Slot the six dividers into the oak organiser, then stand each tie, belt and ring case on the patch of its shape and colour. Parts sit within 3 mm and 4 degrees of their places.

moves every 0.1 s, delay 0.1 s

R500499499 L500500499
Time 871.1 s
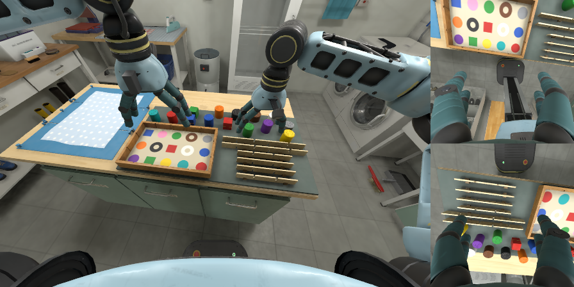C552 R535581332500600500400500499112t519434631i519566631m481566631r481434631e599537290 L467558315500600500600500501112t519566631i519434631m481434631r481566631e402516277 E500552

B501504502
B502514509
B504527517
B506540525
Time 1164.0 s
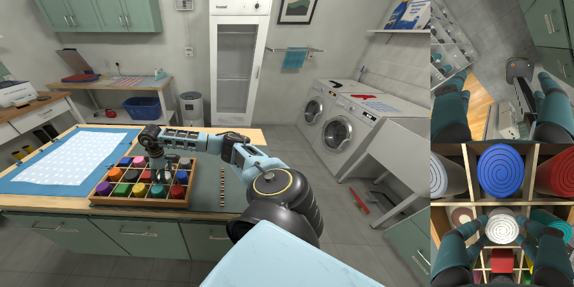C538 R442631356500600500496500400042t519471631i519529630m481529631r481470631e518581344 L393562212500600500553500585112t519566631i519434631m481434631r481566631e413535143 E443538

hold
hold
R501499500
R502500500
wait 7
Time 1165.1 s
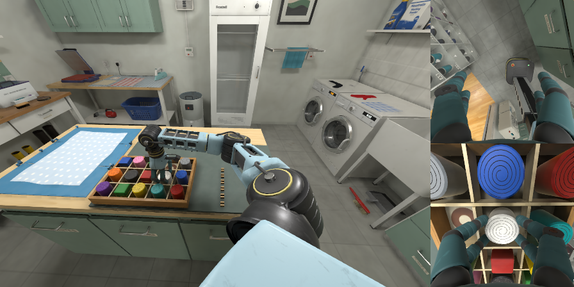C538 R442631356500600500496500400044t519470631i519531630m481531631r481470631e518581345 L393562212500600500553500585112t519566631i519434631m481434631r481566631e413535143 E443538

Rt500503499i500496499m500495499r500505499
R501499500t500501500i500501500m500501500r500501500
Rt500498500i500502500m500502500r500498500
Rt500496500i500504500m500504500r500496500
hold
Ri500502500
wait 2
R501494500
R503486501t499499501i500501501
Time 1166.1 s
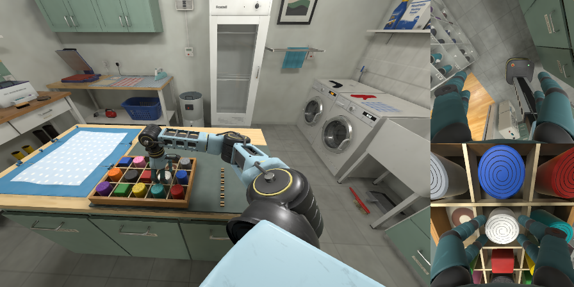C538 R442631356500600500496500400050t519467630i519533630m481533631r481466631e518581345 L393562212500600500553500585112t519566631i519434631m481434631r481566631e413535143 E443538

R510476506500499500500
R520469514500498500500
R534468524500497500500
R548472535500496500500
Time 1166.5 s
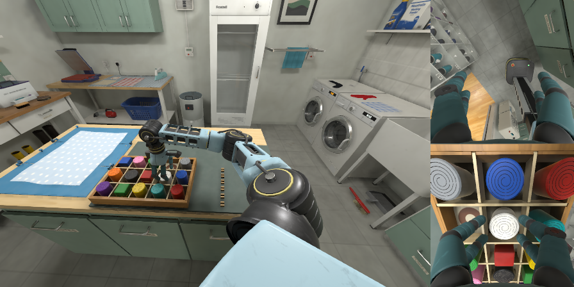C538 R446624358500600500498500400052t518466631i519534631m481534631r481466631e522577346 L393562212500600500553500585112t519566631i519434631m481434631r481566631e413535143 E443538

R559479543500496500500
R566486549500496500500
R570492551500496500500
R571496552500496499500
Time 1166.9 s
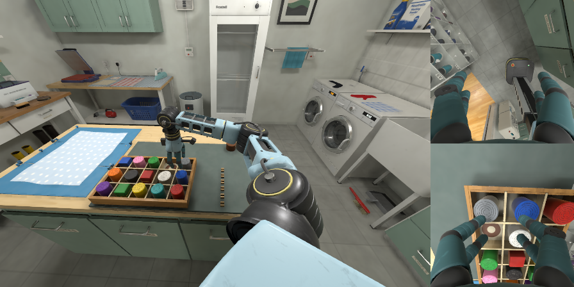C538 R463618372499600500502500400052t518466631i519534631m481534631r481466631e538571348 L393562212500600500553500585112t519566631i519434631m481434631r481566631e413535143 E443538

R572497552500495499500
R572498553501496499500
R572498553501496499500
R572499553501496500500
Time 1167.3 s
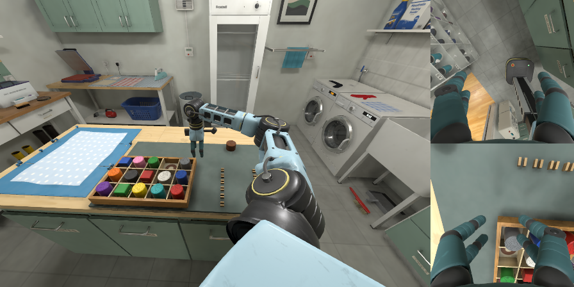C538 R485617389500600499507499400052t518466631i519534631m481534631r481466631e550565346 L393562212500600500553500585112t519566631i519434631m481434631r481566631e413535143 E443538

R571500552501496500500
R571501551501496500500
R567504548501497499500
R561507544501497499500
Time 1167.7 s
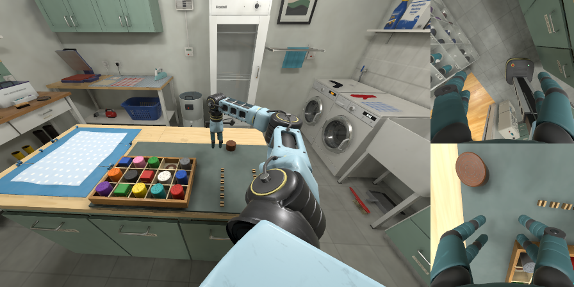C538 R506618405499600499511499401052t518466631i519534631m481534631r481466631e553562345 L393562212500600500553500585112t519566631i519434631m481434631r481566631e413535143 E443538

R550511536
R538515527501498499500
R525515517
R513511508
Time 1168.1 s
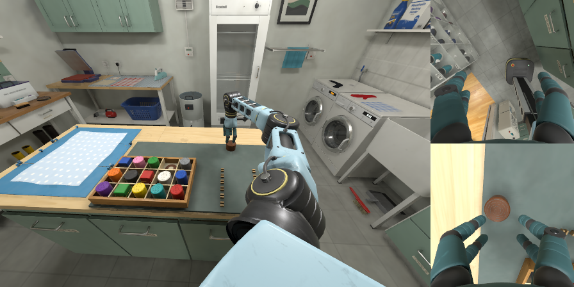C538 R522621417499600499513500401052t518466631i519534631m481534631r481466631e550564346 L393562212500600500553500585112t519566631i519434631m481434631r481566631e413535143 E443538

hold
hold
hold
hold
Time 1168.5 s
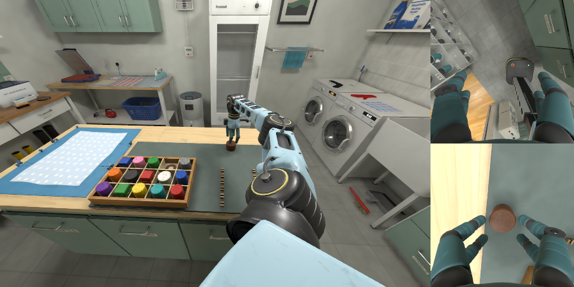C538 R524624419500600500514500401052t518466631i519534631m481534631r481466631e549565346 L393562212500600500553500585112t519566631i519434631m481434631r481566631e413535143 E443538

hold
hold
R499498498
hold
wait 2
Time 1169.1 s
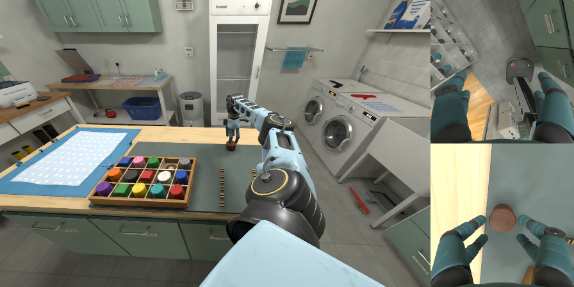C538 R524623419500600500514500401052t518466631i519534631m481534631r481466631e549565346 L393562212500600500553500585112t519566631i519434631m481434631r481566631e413535143 E443538

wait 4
R501507499t500495500i500505500m500506501r500494501
R501514498
R501521498m500505500r500495500
R500522498
